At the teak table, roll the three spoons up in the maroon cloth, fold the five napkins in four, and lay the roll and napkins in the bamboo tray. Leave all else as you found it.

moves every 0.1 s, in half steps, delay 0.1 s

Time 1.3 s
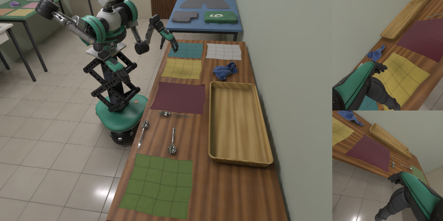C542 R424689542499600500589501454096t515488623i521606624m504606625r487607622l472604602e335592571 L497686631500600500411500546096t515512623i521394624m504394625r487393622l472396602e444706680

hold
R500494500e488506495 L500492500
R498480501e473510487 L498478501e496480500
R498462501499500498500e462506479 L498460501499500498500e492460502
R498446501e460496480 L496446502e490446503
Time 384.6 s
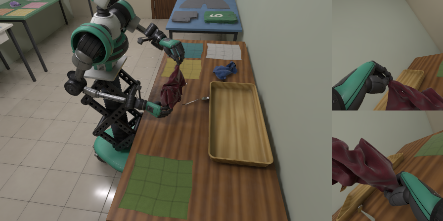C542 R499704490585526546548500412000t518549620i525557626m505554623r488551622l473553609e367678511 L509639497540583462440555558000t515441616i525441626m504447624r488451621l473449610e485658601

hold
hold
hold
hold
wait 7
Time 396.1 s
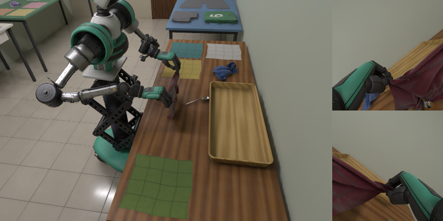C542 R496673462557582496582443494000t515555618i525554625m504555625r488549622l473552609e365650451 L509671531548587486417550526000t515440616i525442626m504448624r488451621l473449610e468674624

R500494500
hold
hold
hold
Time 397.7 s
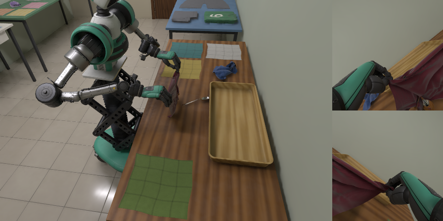C542 R496672462557582496582443494000t515555618i525554625m504555625r488549622l473552609e365650450 L509670531548587486417550526000t515440616i525442626m504448624r488451621l473449610e468674623

hold
hold
hold
hold
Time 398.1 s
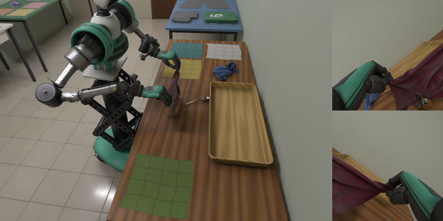C542 R496672462557582496582443494000t515555618i525554625m504555625r488549622l473552609e365650450 L509670531548587486417550526000t515440616i525442626m504448624r488451621l473449610e468674623

hold
hold
hold
R503500496 L503500496
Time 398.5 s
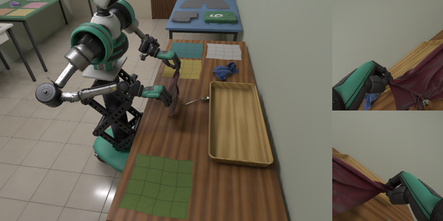C542 R496672462557582496582443494000t515555618i525554625m504555625r488549622l473552609e365650450 L509670531548587486417550526000t515440616i525442626m504448624r488451621l473449610e468674623

R504500491 L505500493
R508500485 L508500485
R510498477501500502500 L509502479
R513498473500500504500 L511504474
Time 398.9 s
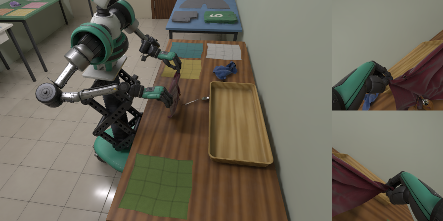C542 R497673460557582496582443494000t515555618i525554625m504555625r488549622l473552609e366649450 L510670529548587486417550525000t515440616i525442626m504448624r488451621l473449610e469674622

R513498468 L512504471
R513500468499500503500 L511504469
R510500468500500504500 L509504470
R506498472 L506506472
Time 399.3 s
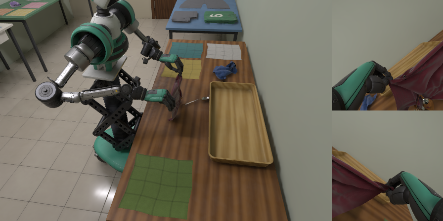C542 R500672454555584496583445494000t515555618i525554625m504555625r488549622l473552609e369645445 L512672523548587486417550526000t515440616i525442626m504448624r488451621l473449610e470674617

R502498474500500504500 L502506474
R498498479500500504500 L497508477
R494496480500500504500 L492510477
R489494483501500506500e493484499 L486514478e501502484
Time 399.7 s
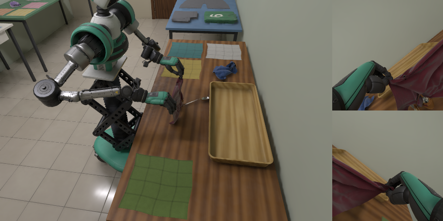C542 R501672449552585497585448494000t515555618i525554625m504555625r488549622l473552609e371641442 L513673518548587486417550526000t515440616i525442626m504448624r488451621l473449610e470674612

R484490483501500506500e489486501 L483516480
R480488483499500507500e487488505 L478518480
R478486484499500507500e485488506 L475522479
R476486485500500509500e486492507 L473524478
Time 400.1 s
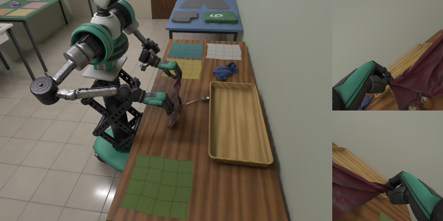C542 R497671446548588497587452494000t515555618i525554625m504555625r488549622l473552609e369638442 L509677513548587486417550525000t515440616i525442626m504448624r488451621l473449610e469675608

R477486487500500509500e485502510 L471526479
R477484487500500509500e486506512 L472524481
R476486488502500508500e484506513 L470526482
R477486490502500508500e488504511 L473522483
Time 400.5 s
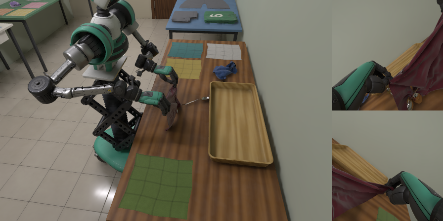C542 R492668443543590497590457494000t515555618i525554625m504555625r488549622l473552609e366638444 L503682509548587486417550525000t515440616i525442626m504448624r488451621l473449610e467677605

R477488491502500508500e488506511 L474522484
R483488493501500506500e491508509 L477518487
R486488494500500504500e494512510 L481516490
R489492497e498516510 L487512493
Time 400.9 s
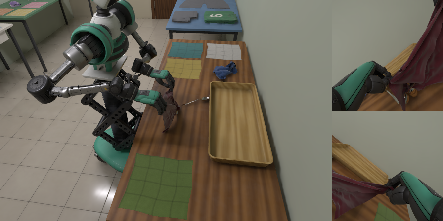C542 R488666441539592498592461494000t515555618i525554625m504555625r488549622l473552609e363639446 L499686506548587486417550525000t515440616i525442626m504448624r488451621l473449610e464678602

R492494497499500503500e497516508 L490508494
L494506497t503494497i495519492m500505497r500498500l499498500
Lt501510504i496510496m500500499r500494500l500495500
L500500500t500527508i496497499m500491501r500492500l499491500
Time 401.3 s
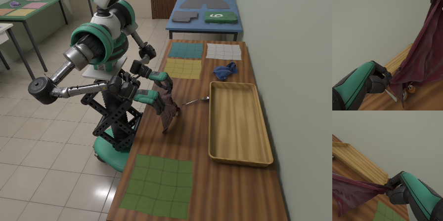C542 R487665441537593497592463494000t515555618i525554625m504555625r488549622l473552609e363641448 L497688505548587486417550525000t515440616i526443626m504448624r488450621l472448609e463679601

L500500500t500531509i496495499m501489501r500491500l500488500
Lt501536510i496495499m500487501r500491500l500491500
Lt501538510i496498499m501487502
Lt500510502i499499500m500498501
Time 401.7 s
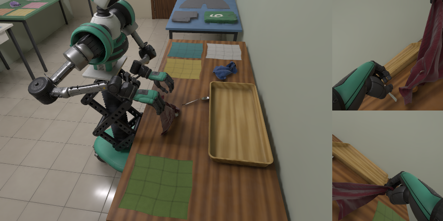C542 R487665441537593497593463494000t515555618i525554625m504555625r488549622l473552609e363641448 L497688505548587486417550525018t515470625i521438625m504437625r488439621l472436609e463679601

L500500500t500499499i500498500m500499500r500496500l500497500
Li501497501m500499500r500496500l500496500
L499500498i501497500
Lm500499500
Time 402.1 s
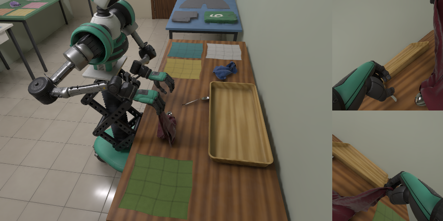C542 R487665441537593497593463494000t515555618i525554625m504555625r488549622l473552609e363641448 L497688505548587486417550526024t515473624i521435626m504434625r488434621l472433610e463679601

Lt500502500i500497500m500498500r500497500l500497500
L498500501t500504500i500496500m500496500r500496500l500495500
hold
hold
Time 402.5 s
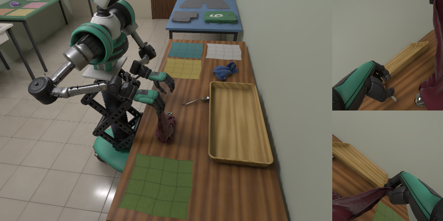C542 R487665441537593497593463494000t515555618i525554625m504555625r488549622l473552609e363641448 L496688504548587486417550526029t515475624i521431625m504431625r488431621l472428610e463679601

Lt500502500i500498500m500498500r500498500l500498500
Lt500504500i500495500m500496500r500495500l500496500
Li500496500
hold
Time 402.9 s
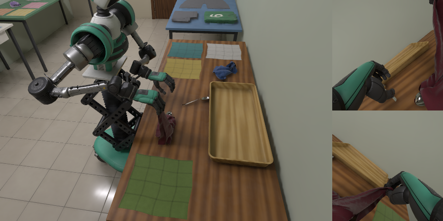C542 R487665441537593497593463494000t515555618i525554625m504555625r488549622l473552609e363641448 L496688504548587486417550526036t515478624i521427625m504427625r488427621l472425610e463679601

hold
hold
hold
Re501506502 L499500507499500503500
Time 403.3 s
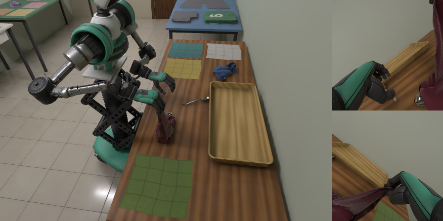C542 R487665441537593497593463494000t515555618i525554625m504555625r488549622l473552609e363641448 L496688504548587486417550526039t515480624i521426625m504426625r488425621l472423610e463679601

Re505514504 L500498513500498504500
R500498500e505520506 L502496526501496506500
R501496502e505516504 L502492535501496506500
R501496502e505518504 L504492547502496508500
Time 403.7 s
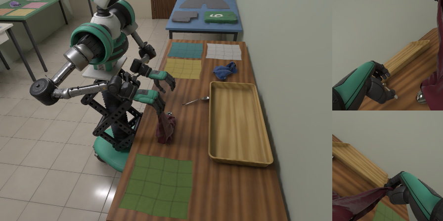C542 R487665441537593497592463494000t515555618i525554625m504555625r488549622l473552609e363644449 L496688508545588487415547524040t515480624i521426625m504426625r488425621l472423610e462679603

Re505518506 L506490555503494510500
R500494500 L507490562505494513500
R500494500e505516504 L507488564505492513500
R500494500e506514503 L507490566505492513500
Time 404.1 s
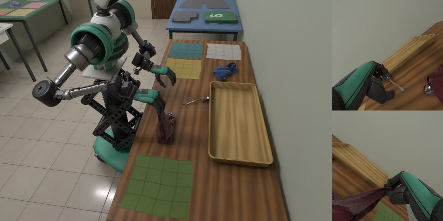C542 R487664441537593497593463494000t515555618i525554625m504555625r488549622l473552609e364647450 L497686519539592490411540522040t515480624i521426625m504426625r488425621l472423610e462679610

L507490566503492514500
R500494500 L508488563502492512500
R498496501 L506490558504494512500
L506492551505494509500
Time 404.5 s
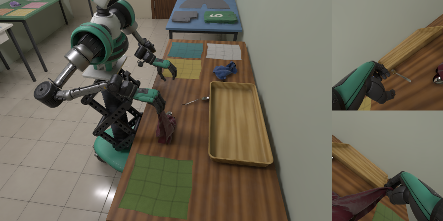C542 R487663441537593497593463494000t515555618i525554625m504555625r488549622l473552609e365649450 L498684532531595493407532518040t515480624i521426625m504426625r488425621l472423610e461680618

R500496500 L504492543505496509500e504496525
L505494531501496506500e506496520
L504496521500498504500
L501498511501498502500
